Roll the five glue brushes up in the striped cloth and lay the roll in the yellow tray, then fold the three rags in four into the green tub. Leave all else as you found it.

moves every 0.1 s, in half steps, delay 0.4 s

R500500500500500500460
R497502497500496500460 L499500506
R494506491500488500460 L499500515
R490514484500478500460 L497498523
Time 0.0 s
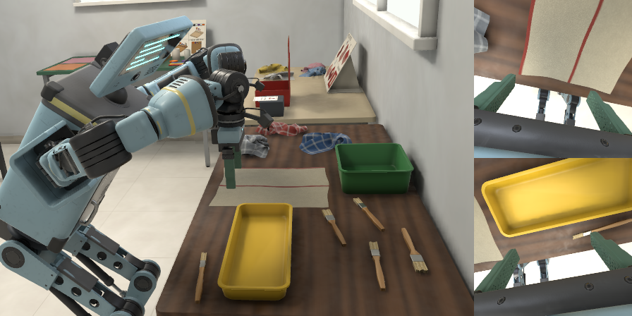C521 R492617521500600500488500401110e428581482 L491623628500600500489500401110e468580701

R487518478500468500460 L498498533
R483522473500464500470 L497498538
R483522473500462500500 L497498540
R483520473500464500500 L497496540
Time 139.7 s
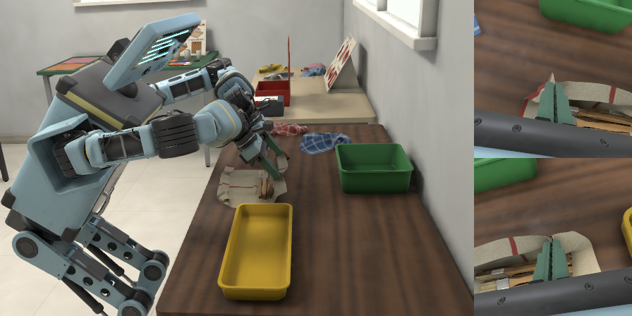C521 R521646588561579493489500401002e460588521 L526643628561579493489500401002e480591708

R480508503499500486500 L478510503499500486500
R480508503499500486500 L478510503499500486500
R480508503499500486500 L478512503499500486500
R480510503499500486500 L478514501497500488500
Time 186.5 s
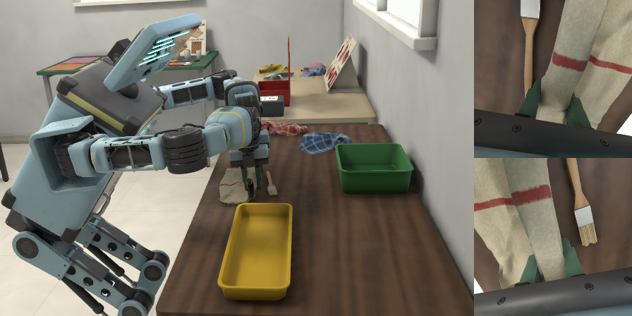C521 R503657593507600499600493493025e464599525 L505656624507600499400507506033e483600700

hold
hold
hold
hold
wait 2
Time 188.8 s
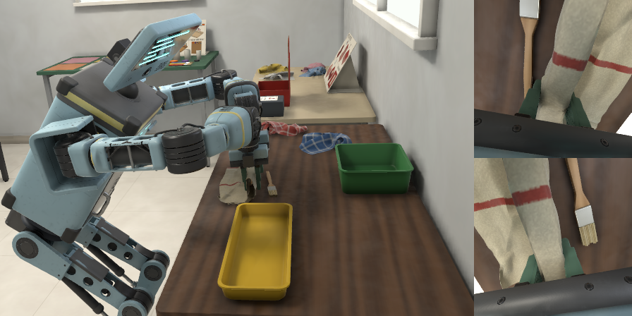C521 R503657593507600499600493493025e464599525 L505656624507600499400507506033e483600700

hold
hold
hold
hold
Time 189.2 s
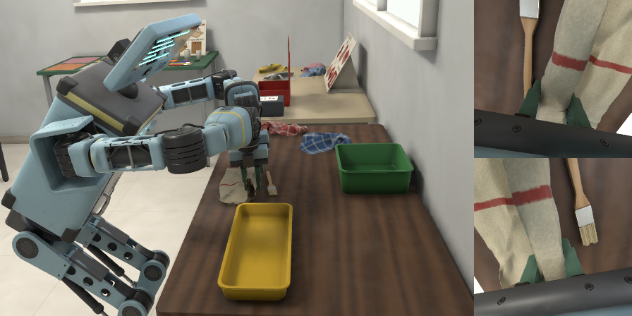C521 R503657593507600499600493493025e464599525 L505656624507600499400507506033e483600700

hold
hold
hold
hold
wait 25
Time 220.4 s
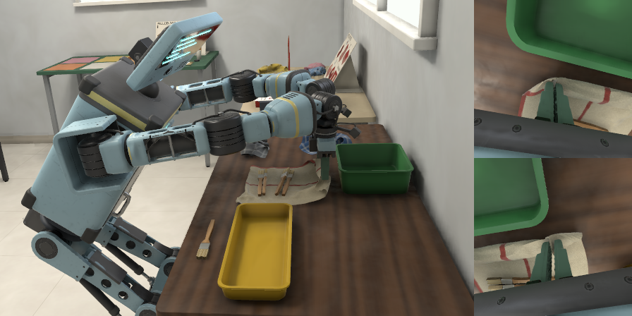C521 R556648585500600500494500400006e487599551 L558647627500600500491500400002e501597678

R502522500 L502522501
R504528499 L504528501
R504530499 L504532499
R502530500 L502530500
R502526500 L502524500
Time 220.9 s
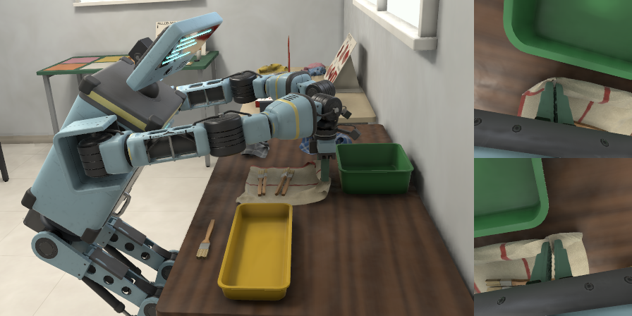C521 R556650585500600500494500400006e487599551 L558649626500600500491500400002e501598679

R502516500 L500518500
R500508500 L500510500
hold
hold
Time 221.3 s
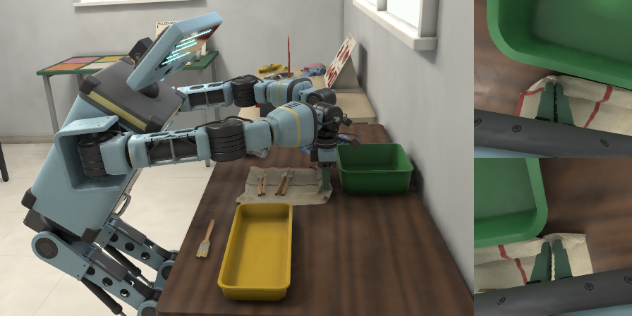C521 R556656585500600500494500400006e487603551 L559656627500600500491500400002e502602678

hold
hold
R500500500500500500528 L500500500500500500532
hold
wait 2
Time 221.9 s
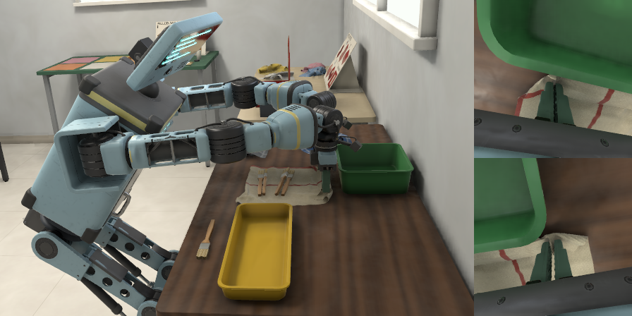C521 R556658585500600500494500400006e487604551 L559657627500600500491500400002e502603679

hold
hold
hold
hold
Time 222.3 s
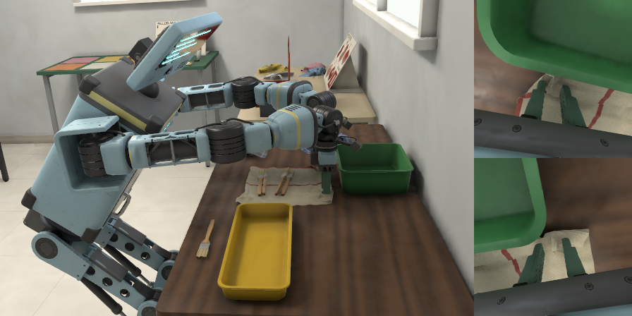C521 R556658585500600500494500400034e487604551 L559657627500600500491500400030e502603679

R500482500 L500490500
R500460500 L500480500
R490438494 L500468500
R480430486500496500500 L500462500
R465446475500484500500e488464441 L498458500
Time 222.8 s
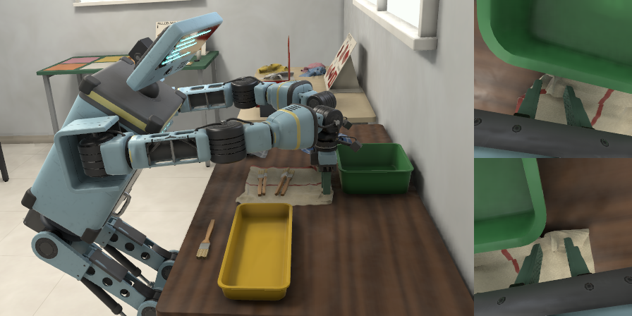C521 R556658585500600500494500400034e487604551 L559657627500600500491500400034e502603679

R451470466500472500500e480472416 L495460503
R438488457500466500500 L490464511500502500500
R431494453500464500500 L487468515500506500500
R429496451500464502500 L482474521500510500500e498480535
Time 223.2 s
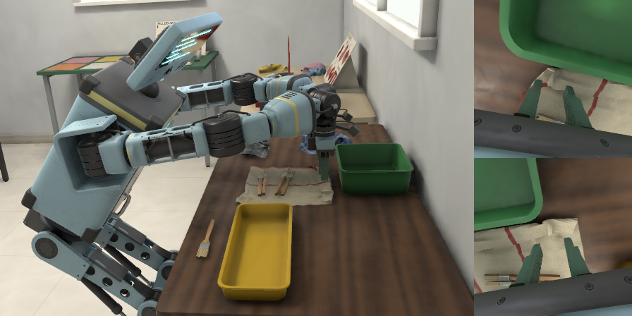C521 R554645583500600500497500400034e486598548 L559650627500600500491500400034e501600678

R429494451500464502500 L479478524500514500500e495480540
R429496453500466500500 L476484528500516502500
R427498452500466500500 L474486531500516502500
R429496451500464502500e451496431 L474486531500514500500
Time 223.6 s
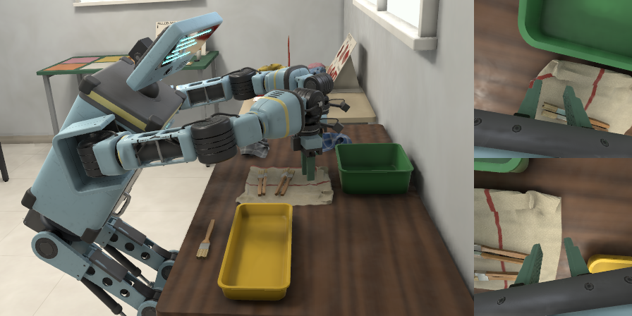C521 R540642574501600500522500402034e481595528 L557643629500600500488500401034e501596681

R429496451499464502500 L474488529500514500500
R429496451498466500500 L474488529500514500500
R429498451500466500500 L474488531500514502500
R431496453500466502500 L474488531500514502500
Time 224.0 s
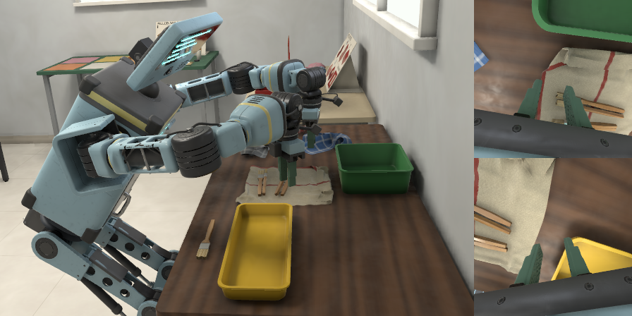C521 R525641563501600500546500411034e472595510 L552639635500600500477500403034e500593691

R431498453500466502500 L472490531500514500500
R432502455500464500500 L472488531500516500500
R433508458498464500500 L472488531500516502500
R436514464498466500500 L474488529500514502500
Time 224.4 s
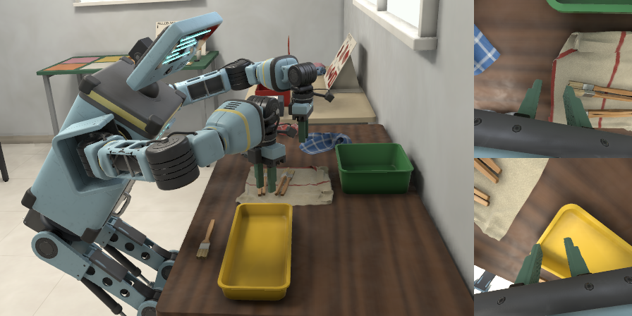C521 R510640553501600500568500426034e461595497 L546636642500600500467500406034e498592701

R438516465500466502500e439508467 L474488531500514500500
R438518465500466502500 L474488531500514500500
R439518467500466500500 L472488531500514500500
R439520469500466500500 L474490529500514502500e481492533
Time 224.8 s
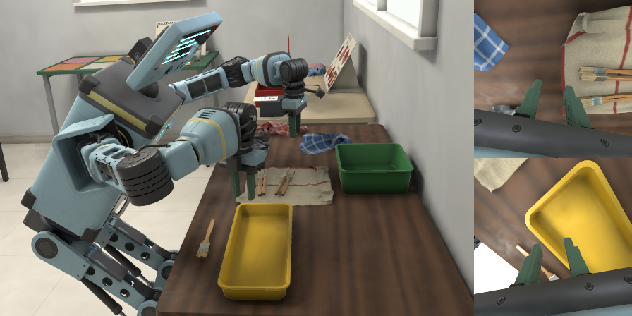C521 R495641543501600500585499447034e447598486 L540634648500600500456500410034e495591709

R441520469500466500500 L474490529500514502500
R450516473498472500500 L479490524500512500500
R465510482498482500500 L486492518500508500500
R484506492500490502500 L492496510
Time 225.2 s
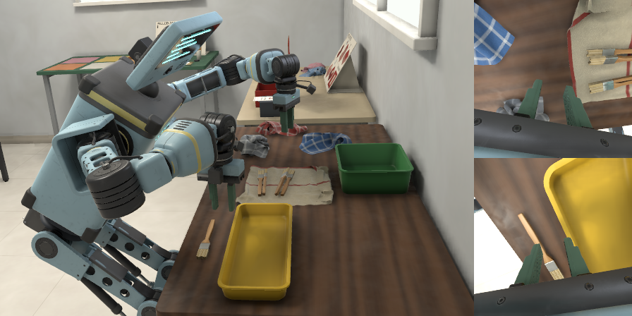C521 R482645536500600500595500470034e434601479 L534631655501600500447500415034e492591717

R495504497
hold
R500500500
R500502500
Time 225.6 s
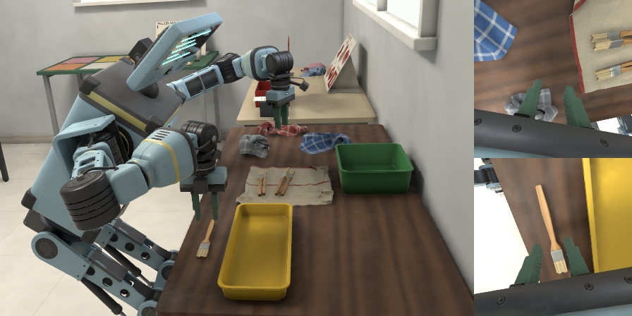C521 R472648531500600500599499488034e421605475 L530630660500600500440500420034e488590723

R500520500
R500542500
R500552498
R500550498
R500530500
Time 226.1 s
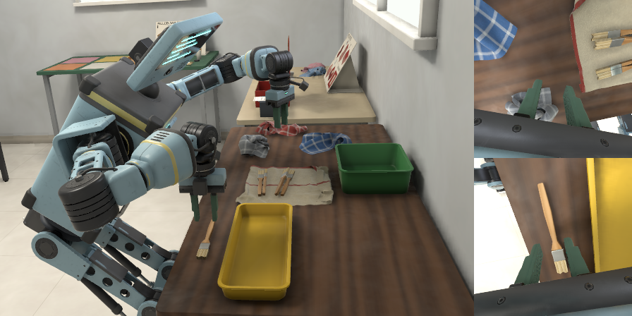C521 R472649531500600500599500489034e420605475 L530629660500600500441500420034e488590723

R500510500
hold
hold
hold
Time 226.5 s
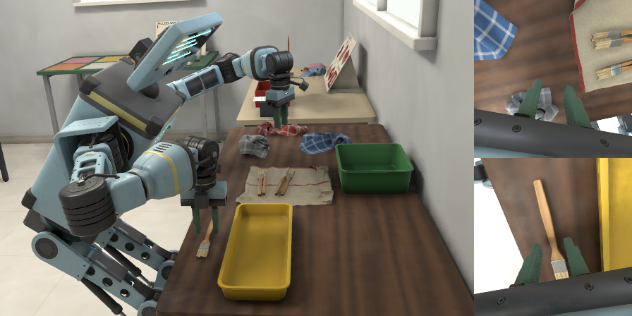C521 R472658530500600500599500489034e419608474 L530630660500600500441500420034e488590723

R500504500
R500506500
R498508500500502498500
R499508502
R500510500
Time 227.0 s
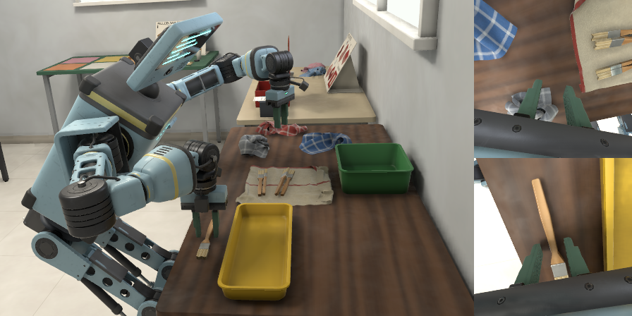C521 R472660530500600500599500489034e419608474 L530630660500600500441500420034e488590723

R500510500
R500508500
R500500500
hold
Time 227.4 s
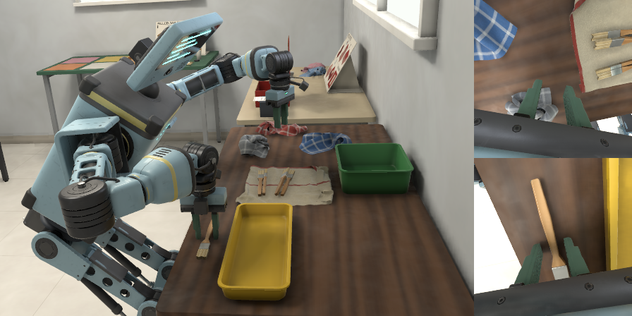C521 R472662531501600500599499488034e419609474 L530629660500600500441500420034e488590723

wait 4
R500500500500500500493
R500498500
R500498500500500500493
R500498500500500500493
R500500500
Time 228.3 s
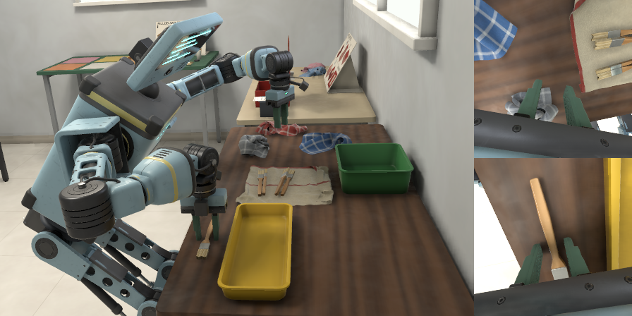C521 R472662530501600500599499488034e419609474 L530630660500600500441500420034e488590723

R500500500500500500493
hold
R500500500500500500495
hold
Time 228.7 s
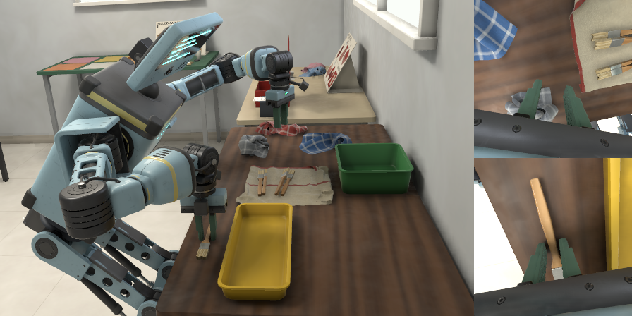C521 R472662531501600500599499488020e419609474 L530630660500600500441500420034e488590723

R500500500500500500495
R500496500
R500478502
R503456505
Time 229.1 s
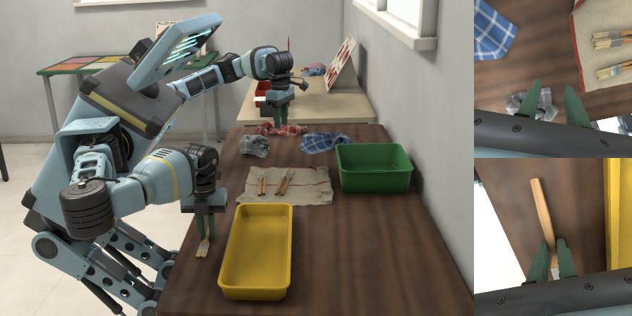C521 R472662531501600500599499488014e419609474 L530630660500600500441500420034e488590723

R514432515500498502500
R525422529
R546442549
R563470565e601474536
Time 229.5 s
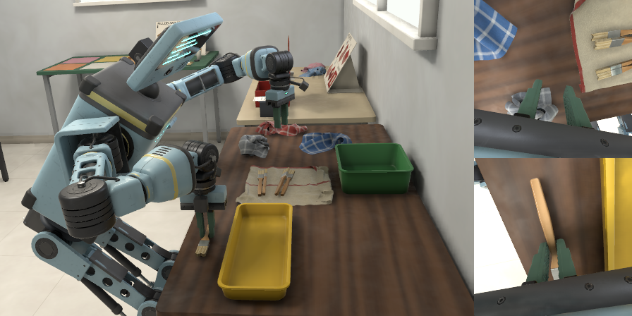C521 R472659531501600500599499488013e419609474 L530630660500600500441500420034e488590723

R573490573e608478546
R573498575e599484553
R571502576e591490556
R573500575e584490560
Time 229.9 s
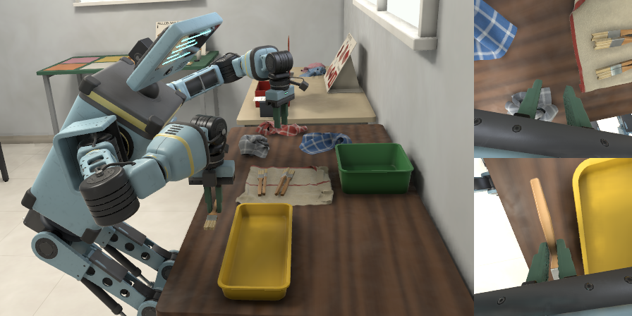C521 R479645539500600500599500489013e430604477 L530629660500600500441500420034e488590723

R573502575e580490567
R573500575
R573500575
R573502575
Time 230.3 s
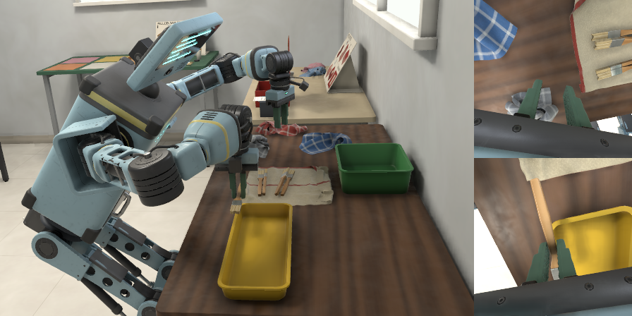C521 R495645555499600500599501488013e452600489 L530629660500600500441500420034e488590723

R575500573
R575500575
R573500575e546494592
R573502575e539496594
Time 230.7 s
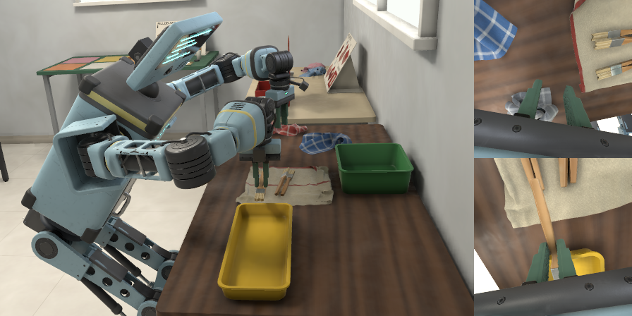C521 R511645572499600500599501488013e469599505 L530630660500600500441500420034e488590723

R575500573e534498601
R575504573e527502607
R567522566e523514606
R557542556e517522597
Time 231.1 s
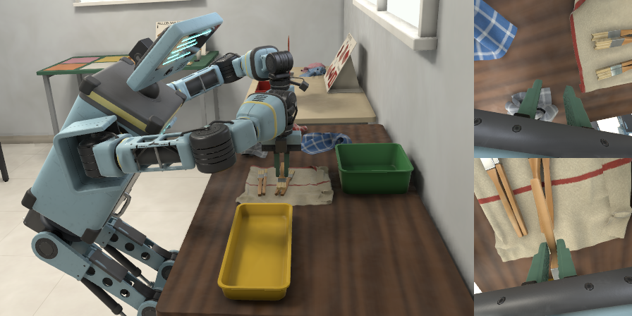C521 R527645588499600500599501488013e480598524 L530630660500600500441500420034e488590723

R535552533e509526557
R512548509e503524514
R501532498
hold
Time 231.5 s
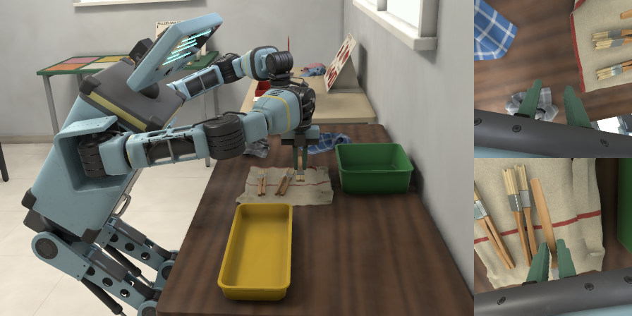C521 R541648604499600500599501488013e487599547 L530630660500600500441500420034e488590723

hold
hold
R501508498
R501518498
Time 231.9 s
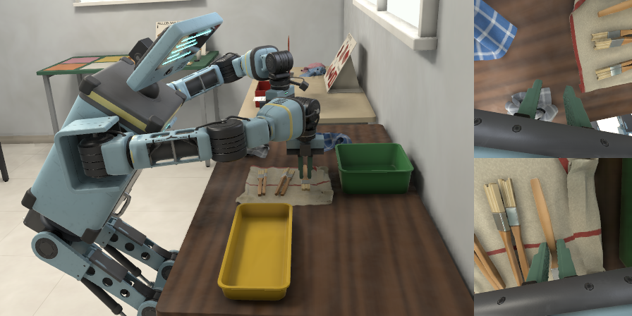C521 R544656606500600500599500488013e487604554 L530629660500600500441500420034e488590723

R502522500500500502500
R502518500
R500512500
hold
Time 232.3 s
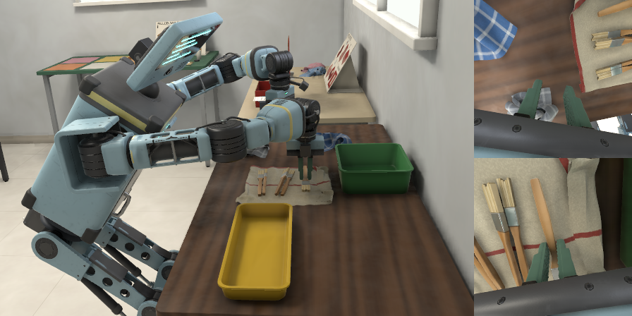C521 R544658606500600500599500488013e488604554 L530629660500600500441500420034e488590723

hold
hold
R500500500500500500517
hold
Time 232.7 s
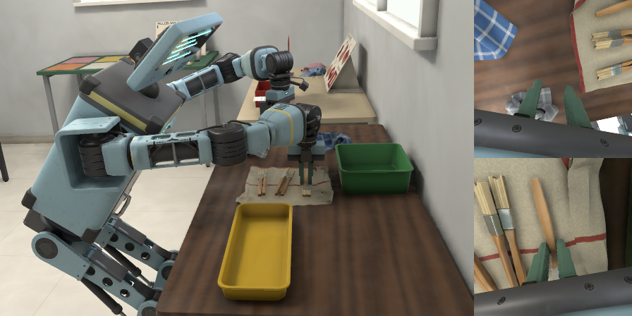C521 R545661606499600500599501489013e488607555 L530630660500600500441500420034e488590723

hold
hold
hold
hold
R500486500500500500518
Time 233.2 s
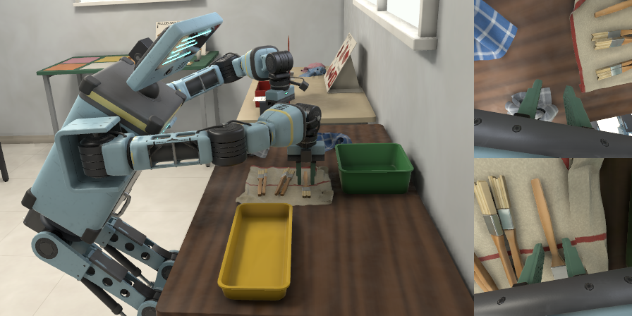C521 R545661606499600500599501488030e488607554 L530630660500600500441500420034e488590723

R500472500
R494456501
R488448503500502498500
R471454507500506498500
R453470511500512500500e495474470
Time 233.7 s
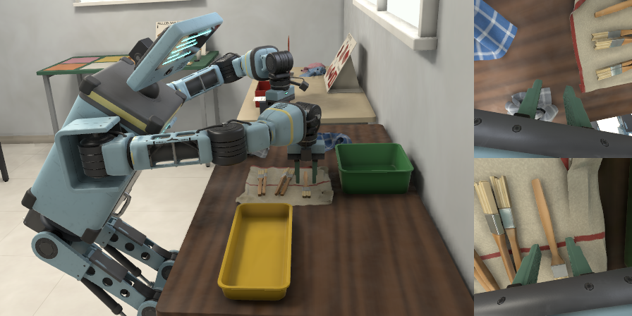C521 R545659606499600500599501488046e488606554 L530630660500600500441500420034e488590723

R444486513500514500500
R442496514500514500500
R451500512500512502500
R467500508500510502500
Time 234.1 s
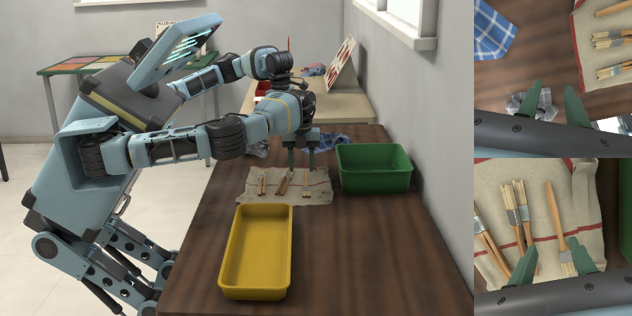C521 R540650607500600500599500485048e487602552 L530630660500600500441500420034e488590723

R482500504
R494500501
hold
hold
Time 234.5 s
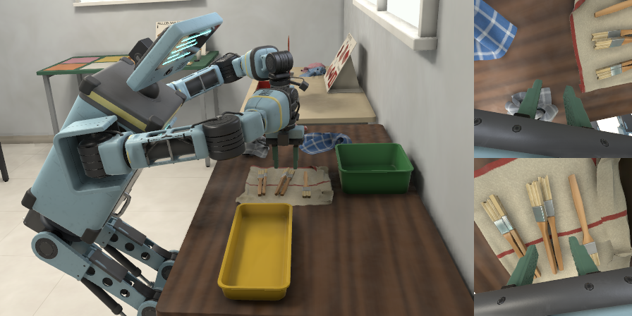C521 R529648610501600500597499476048e486599546 L530629660500600500441500420034e488590723

R500506500
R500514500
R502522500
R501528498
R501530498
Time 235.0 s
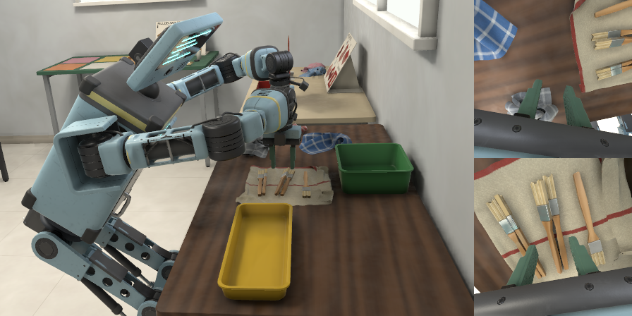C521 R528648610500600500597500474048e486599545 L530629660500600500441500420034e488590723

R501530498
R500530500
R500530500
R500524500
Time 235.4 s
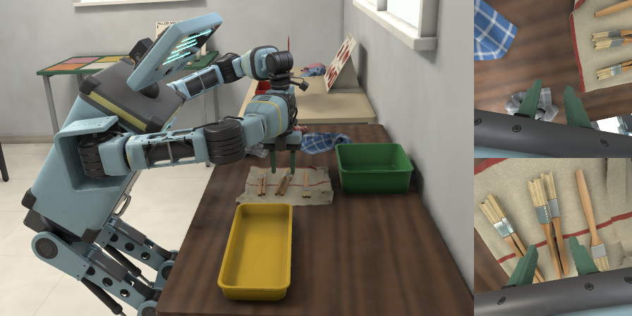C521 R528654610500600500597500475048e486602545 L530630660500600500441500420034e488590723

R500516500
R500508500
hold
hold
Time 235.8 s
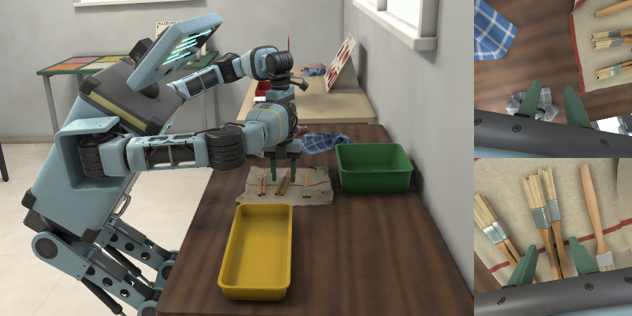C521 R528660610500600500597500475048e487605544 L530630660500600500441500420034e488590723

R500500500500500500497
hold
R500500500500500500497
hold
R500500500500500500497
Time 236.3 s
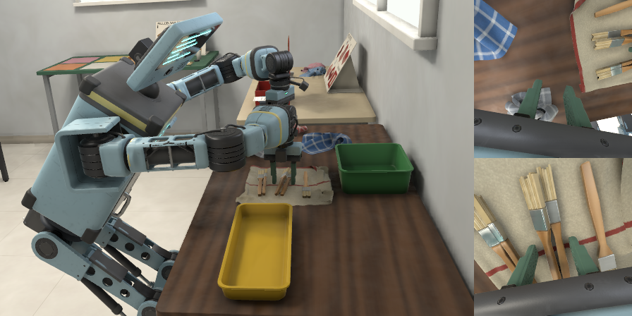C521 R528661610500600500597500475048e487607544 L530629660500600500441500420034e488590723

hold
R500500500500500500497
hold
R500500500500500500497
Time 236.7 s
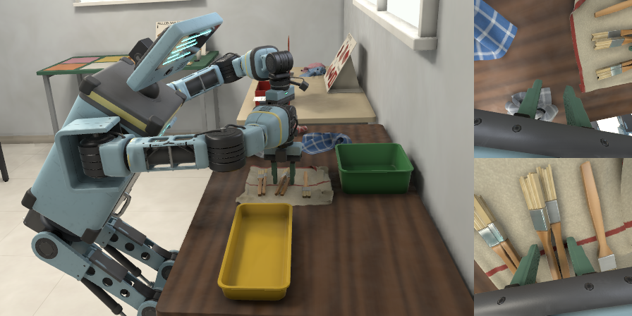C521 R528661610500600500597500475042e487607544 L530630660500600500441500420034e488590723

hold
R500500500500500500497
hold
R500500500500500500497
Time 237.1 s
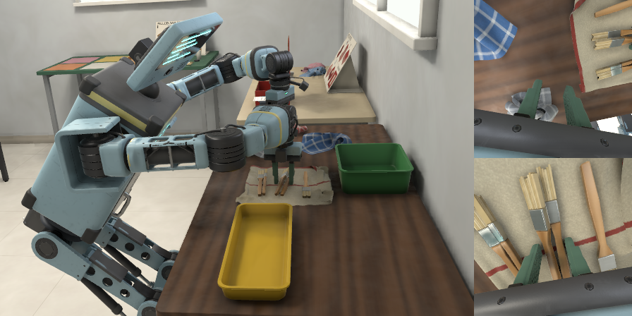C521 R528661610500600500597500475036e487607544 L530630660500600500441500420034e488590723

R500500500500500500497
R500500500500500500497
R500500500500500500497
R500500500500500500497
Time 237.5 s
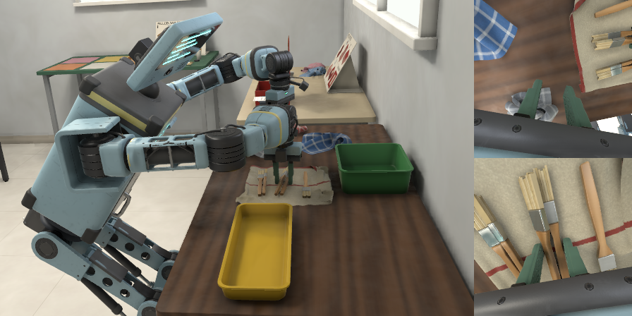C521 R528661610500600500597500475031e487607544 L530629660500600500441500420034e488590723

R500500500500500500497
hold
hold
hold
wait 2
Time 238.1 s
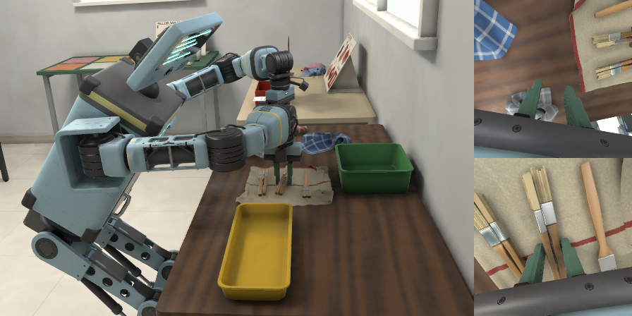C521 R528661610500600500597500475027e487607544 L530630660500600500441500420034e488590723

R500500500500500500497
hold
hold
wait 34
R500496500
